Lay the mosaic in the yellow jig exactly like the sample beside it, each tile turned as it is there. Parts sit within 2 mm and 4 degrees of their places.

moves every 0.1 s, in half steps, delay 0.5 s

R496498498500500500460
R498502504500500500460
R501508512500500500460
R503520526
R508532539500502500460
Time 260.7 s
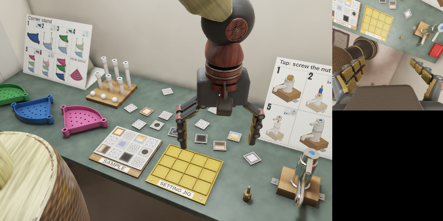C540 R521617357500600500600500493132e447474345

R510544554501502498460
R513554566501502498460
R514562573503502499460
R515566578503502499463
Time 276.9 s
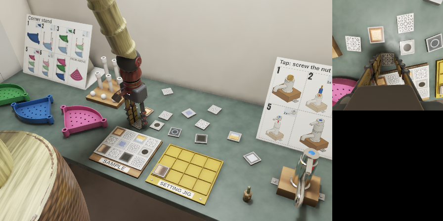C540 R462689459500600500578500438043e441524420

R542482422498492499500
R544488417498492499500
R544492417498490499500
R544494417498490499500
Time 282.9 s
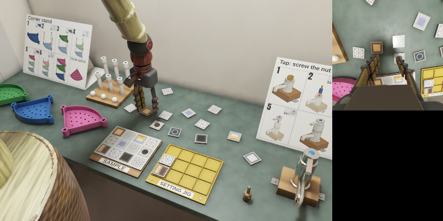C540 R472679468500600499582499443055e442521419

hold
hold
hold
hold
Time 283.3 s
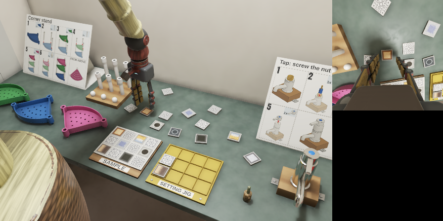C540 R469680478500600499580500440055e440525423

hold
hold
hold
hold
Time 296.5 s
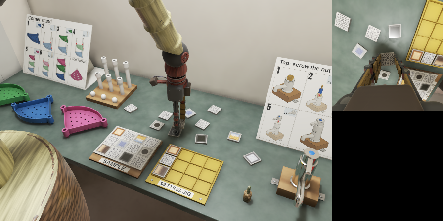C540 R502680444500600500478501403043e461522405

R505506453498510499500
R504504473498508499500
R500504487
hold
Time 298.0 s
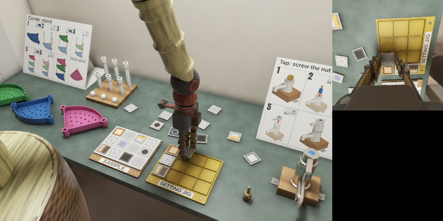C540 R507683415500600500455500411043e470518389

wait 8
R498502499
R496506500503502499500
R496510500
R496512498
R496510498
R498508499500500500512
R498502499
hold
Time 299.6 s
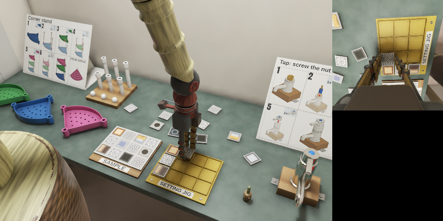C540 R507684415500600500454500411043e470519389

hold
hold
hold
hold
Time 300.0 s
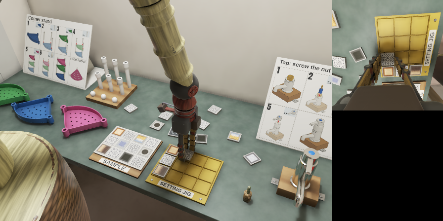C540 R506687415500600501454501411043e471522390

hold
R498484499
R503470504498498499500
R517464524498494499500
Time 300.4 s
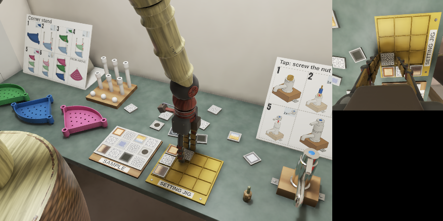C540 R506687415500600501454501411055e471522390

R533468547500488500500
R547478565499476502500
R555486571500468500500
R546494562500470500500
R532496544502476501500
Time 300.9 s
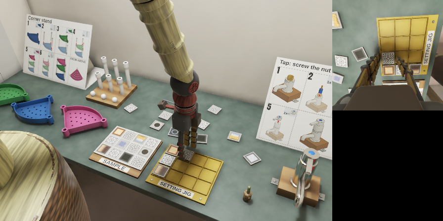C540 R507684416500600500455500411055e470520390

R517498524503484499500
R508496511501490498500
R501498503501496498500
hold
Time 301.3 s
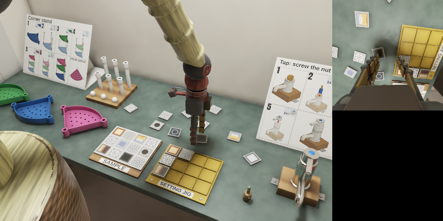C540 R518680430500600499472499404055e471522394

hold
hold
hold
hold
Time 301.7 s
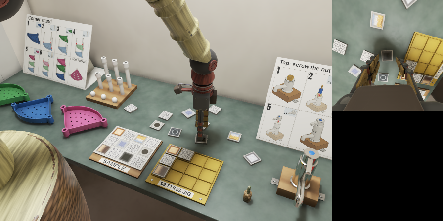C540 R521681435500600499483499401055e472526397

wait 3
R498504499
R499514497
R497524496
R497528496
R498526499
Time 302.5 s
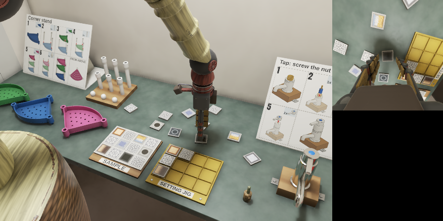C540 R522681435500600500483500402055e472526397

R498518499
R496508498500502500500
hold
hold
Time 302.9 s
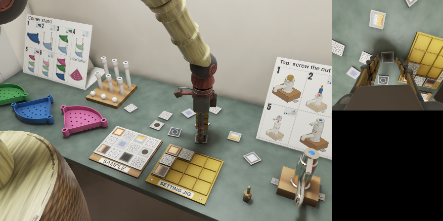C540 R522685435500600500483500402055e473529398

R499496497502500501483
R499498497
Re508502511
hold
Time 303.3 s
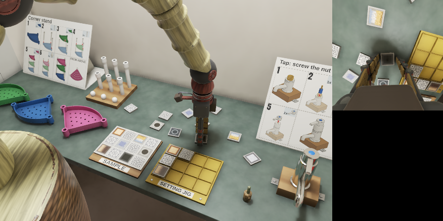C540 R522689435500600500482499402055e474533398

hold
hold
hold
hold
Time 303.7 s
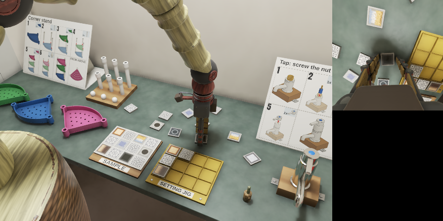C540 R522689435499600500482500402055e474533398

hold
hold
R496486498499500497500
R495474496
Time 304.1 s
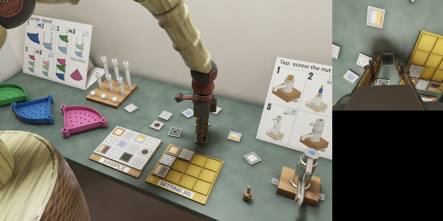C540 R522689435499600500482500402043e475533399

R492464480
R486460460500504500500
R479464437500508500500
R475474419500510500500
R467484407499514502500
R466488404499516502500
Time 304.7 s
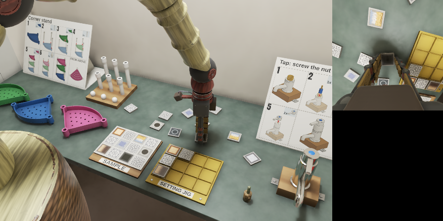C540 R522687435501600500482500402043e474531398

R465494401499518502500
R466498404498518499500
R471502413498516499500
R473506423497514501500
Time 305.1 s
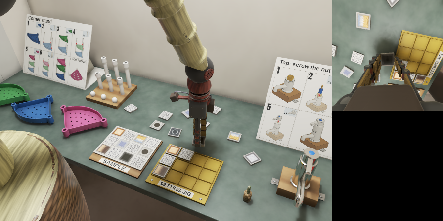C540 R518681423501600500477500403043e472521391

R479508441499512502500
R485510457500510500500
R492506476
R494506488498502499500
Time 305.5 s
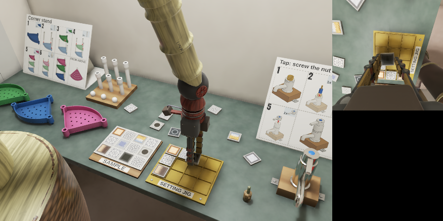C540 R511680402501600501464501407043e473514381

hold
hold
hold
R497496496
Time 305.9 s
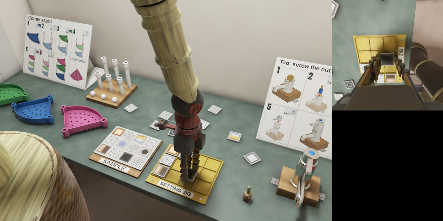C540 R507682389500600500456500410043e474514374

hold
hold
hold
hold
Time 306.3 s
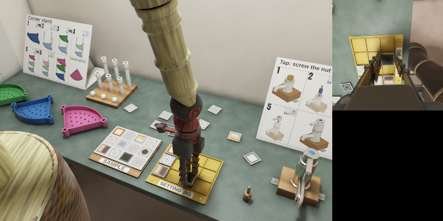C540 R506683388500600499455500411043e475514374

hold
R498502499
R496506498502502501500
R496510498
R496512498
R496510498
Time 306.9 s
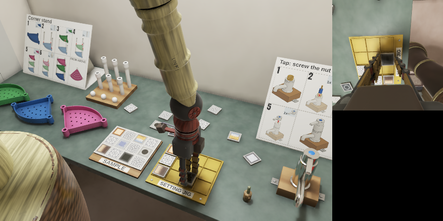C540 R506683388500600500455500411043e475514374

R498506499500500500512
R498502499
hold
R498498499
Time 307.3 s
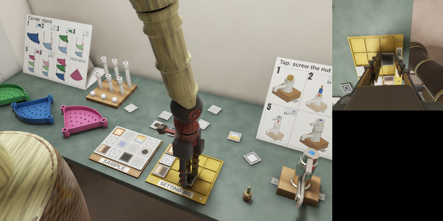C540 R506685388500600500454500411043e476516374

hold
hold
hold
hold
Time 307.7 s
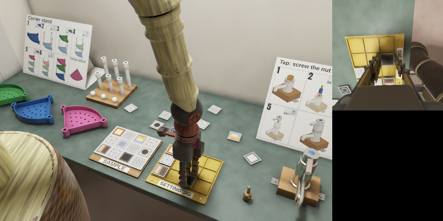C540 R506687388500600500454500411043e477518374

hold
hold
R498486499501500498500
R495474502
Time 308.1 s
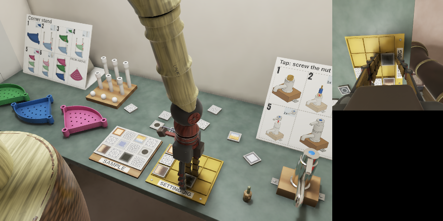C540 R506687388500600500454500411055e477518374

R486468520
R473470538500502500500
R462474561500504500500
R455480576500506500500
R448486584500506500500
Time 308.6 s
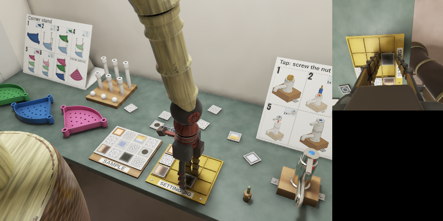C540 R506686388500600500454500411055e476517374

R447488588502508501500
R446490589502510501500
R446492589502510501500
R445494591502510501500
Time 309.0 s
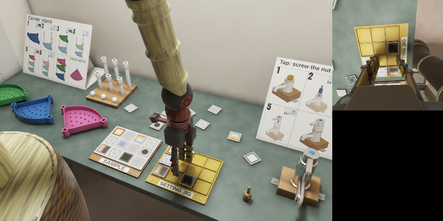C540 R500680398501600500452501412055e470512379

R447494592502510501500
R445496591502510501500
R445496591502510501500
R445496591502510501500
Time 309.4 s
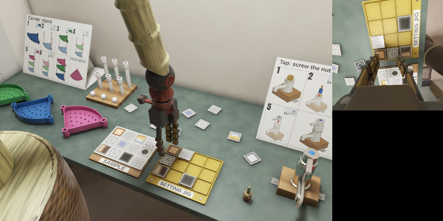C540 R489679418501600500447500415055e461511392

R447496592502510501500
R446498589502510501500
R446498589502510501500
R446500589502510501500
